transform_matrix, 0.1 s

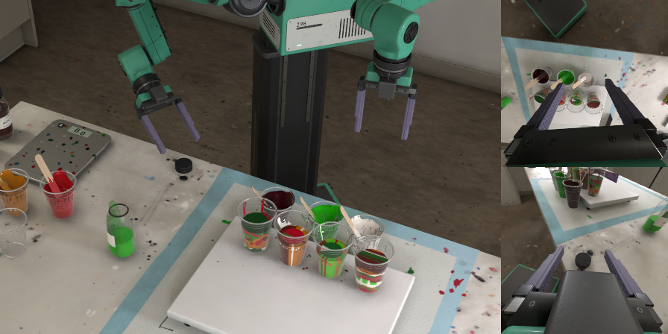R 139 -378 67, 85 23 -48, 26 -96 0, 80. L 495 -58 287, 0 0 -100, 55 84 0, 80. Camera 1638 -747 1264, -72 26 -64, 33 94 2
right matrix: 0.461 0.264 0.847 0.139 0.129 -0.965 0.230 -0.378 0.878 0.003 -0.479 0.067; gripper: 0.080
left matrix: -0.836 0.549 -0.001 0.495 0.549 0.836 0.001 -0.058 0.001 0.001 -1.000 0.287; gripper: 0.080

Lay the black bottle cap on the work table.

right matrix: 0.453 0.265 0.851 0.132 0.127 -0.964 0.233 -0.380 0.882 0.003 -0.470 0.094
left matrix: -0.836 0.549 0.000 0.495 0.549 0.836 0.001 -0.058 0.001 0.001 -1.000 0.287
